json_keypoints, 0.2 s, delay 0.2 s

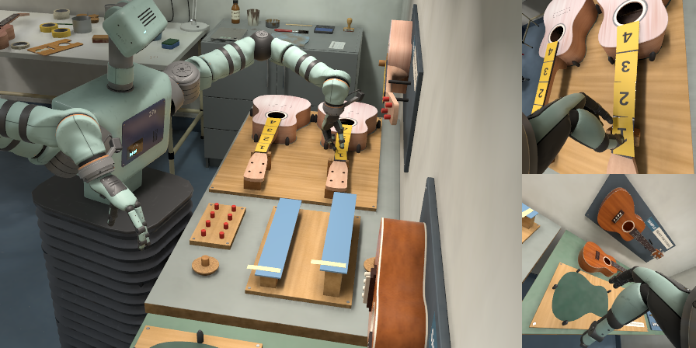R 381 -433 287, 0 0 -100, 97 -25 0, 81, tips 13 -10 103, 18 89 104, 3 90 105. L 490 456 95, 49 -23 -84, 76 -36 54, 12, tips 12 -21 105, 13 -56 105, 5 -36 62. Base. Camera 1005 -1164 934, -38 79 -49, 90 44 2
{"right": {"points": [381.1, -433.5, 406.7, 332.8, -420.5, 286.6, 430.1, -446.2, 286.9], "thumb": [12.6, -10.3, 103.3], "index": [17.8, 89.0, 104.3], "middle": [3.4, 89.6, 105.3]}, "left": {"points": [431.2, 483.6, 195.6, 502.2, 450.5, 103.3, 477.7, 462.0, 86.0], "thumb": [12.4, -21.5, 104.6], "index": [12.8, -55.9, 105.2], "middle": [5.2, -36.4, 62.2]}, "base": [0.0, 0.0, 0.000]}

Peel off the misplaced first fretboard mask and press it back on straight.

{"right": {"points": [381.0, -433.4, 406.8, 332.8, -420.5, 286.7, 430.1, -446.1, 287.0]}, "left": {"points": [432.6, 481.4, 195.9, 503.6, 451.2, 102.5, 478.4, 462.0, 85.5], "thumb": [12.5, -21.4, 104.6], "index": [13.4, -55.9, 105.5], "middle": [5.2, -36.4, 62.3]}, "base": [0.1, 0.0, 0.000]}
